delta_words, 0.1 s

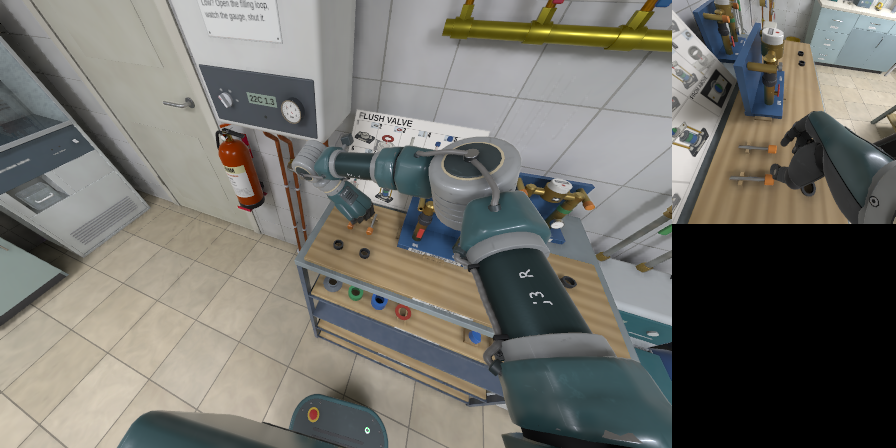R 70 468 460, 17 90 41, 77 13 -62, 18, tips 15 24 125, 15 70 125, 6 43 74, -10 40 66, -21 39 59. Base. Camera 1448, 0 75 66, 100 0 0

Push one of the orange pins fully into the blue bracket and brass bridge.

R left 26 down 27 away 8 ccw 12 tipright 7 close 1t500500500i500500500m500500500r500499500l500500500 B500500500
